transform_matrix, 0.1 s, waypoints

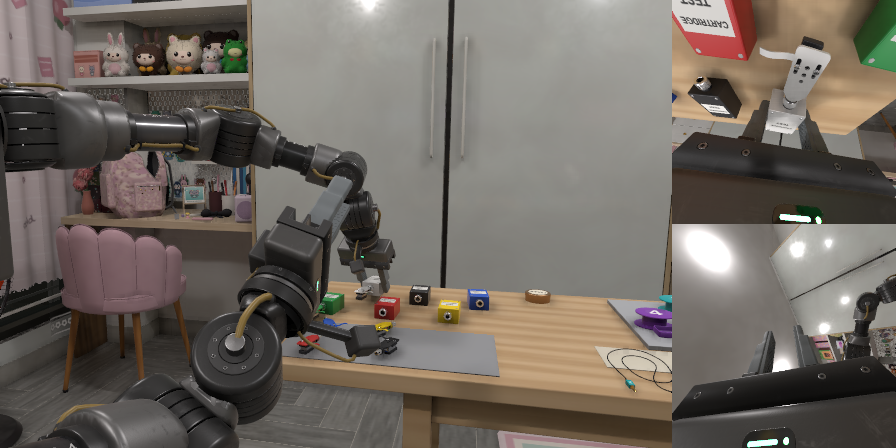R 544 182 287, 22 77 60, -21 63 -75, 27. L 488 789 34, 13 50 -86, -97 23 -1, 40. Camera 674 -374 348, -23 96 -15, 97 23 0
right matrix: 0.953 -0.205 0.221 0.544 -0.043 0.634 0.772 0.182 -0.299 -0.746 0.595 0.287; gripper: 0.027
left matrix: -0.195 -0.972 0.130 0.488 -0.833 0.234 0.501 0.789 -0.518 -0.010 -0.855 0.034; gripper: 0.040

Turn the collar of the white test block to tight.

right matrix: 0.952 -0.208 0.226 0.543 -0.045 0.633 0.773 0.181 -0.303 -0.746 0.593 0.287
left matrix: -0.200 -0.971 0.129 0.488 -0.829 0.238 0.507 0.787 -0.523 -0.006 -0.852 0.018; gripper: 0.000
